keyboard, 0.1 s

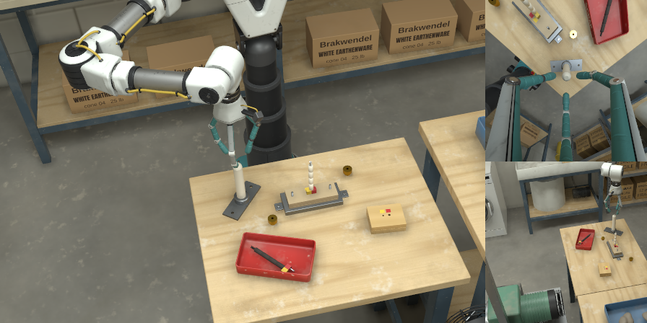R -129 1332 1259, 0 100 0, -89 0 -46, 50, tips 0 -31 200, 27 16 199, -27 16 199. Camera 1519, -6 73 68, 100 8 0

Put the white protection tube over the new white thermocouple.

-
